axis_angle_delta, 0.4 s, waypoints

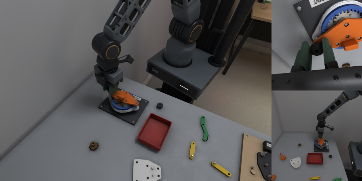R 465 -74 81, 0 0 -100, -5 100 0, 25. Base. Camera 758 279 566, -54 -41 -74, -65 76 5

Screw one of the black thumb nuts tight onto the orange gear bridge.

position: 0.0 0.0 0.0; rotation: 0.13 -0.50 -0.86 0.1; gripper: 4.0
base: 0.0 0.0 0.0
